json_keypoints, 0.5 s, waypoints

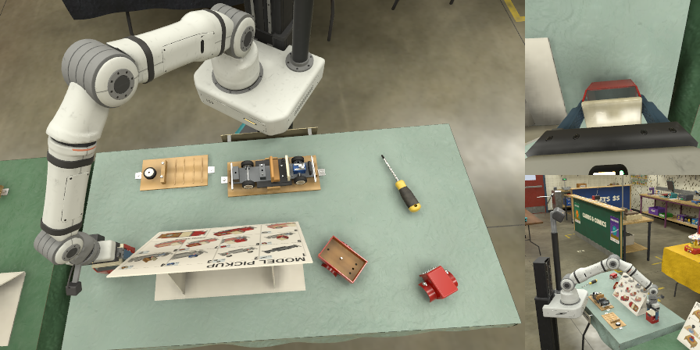R 721 -1 47, 1 0 -100, 62 -79 1, 90. Base. Camera 578 463 892, -31 -25 -92, -52 85 -6
{"arm": {"points": [720.1, -0.9, 166.6, 687.3, 42.5, 46.3, 755.0, -44.3, 46.9]}, "base": [0.0, 0.0, 0.000]}

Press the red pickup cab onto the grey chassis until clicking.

{"arm": {"points": [719.6, -0.9, 178.9, 692.1, 35.6, 58.7, 749.2, -37.5, 59.2]}, "base": [0.0, 0.1, 0.000]}
